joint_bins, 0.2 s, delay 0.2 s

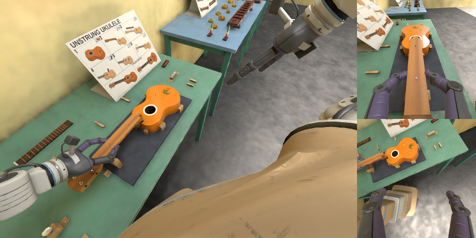R joints 39 122 -4 144 -59 34 -122, 261 -375 301, 39 20 -90, 10 -98 -17, 126, tips 0 -74 146, 0 74 147. L joints 24 25 -28 121 -67 -34 154, 380 42 105, 40 -71 -57, -87 -49 0, 31, tips 0 24 145, 0 -24 146. Torso joints 540. Base. Head -31 54. Camera 79 -40 548, 50 -31 -81, -52 -85 0

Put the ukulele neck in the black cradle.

128 128 128 128 128 128 128 255 128 128 128 128 128 128 125 127 128 126 132 127 121 34 128 128 128 128 128 128 128 128 128 128 128 128
